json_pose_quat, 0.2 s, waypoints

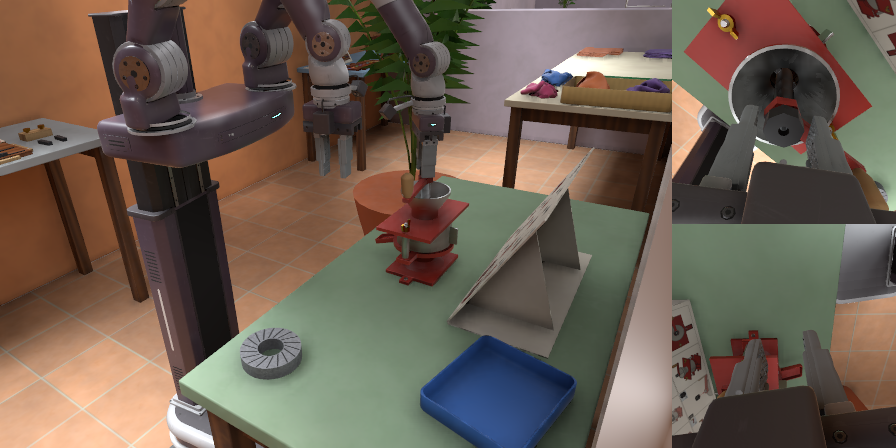R 396 -110 306, 1 0 -100, -100 -4 -1, 32. L 502 110 247, 0 0 -100, 49 -87 0, 42. Base. Camera 804 -874 622, -43 79 -44, 89 46 -4
{"right": {"position": [0.396, -0.110, 0.306], "rotation": [0.003, -0.721, 0.693, -0.001], "gripper": 0.032}, "left": {"position": [0.502, 0.110, 0.247], "rotation": [0.001, 0.967, 0.253, 0.002], "gripper": 0.042}, "base": [0.000, 0.000, 0.000]}

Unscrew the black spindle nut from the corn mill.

{"left": {"rotation": [0.001, 1.000, -0.001, 0.001]}}
